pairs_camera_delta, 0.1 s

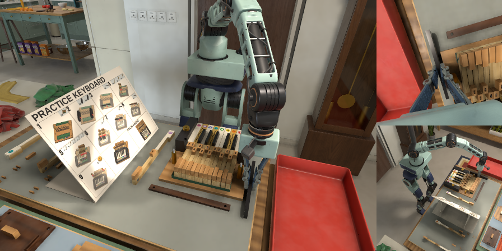R 187 170 714, 0 85 53, -95 -16 27, 9. Base. Camera 579, 0 -84 -54

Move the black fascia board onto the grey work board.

position x=+0 y=+4 z=+3 rotation rx=-0.1 ry=+0.0 rz=+0.0 grip=-9 | base forward=+0 left=+0 turn_left=+0.0
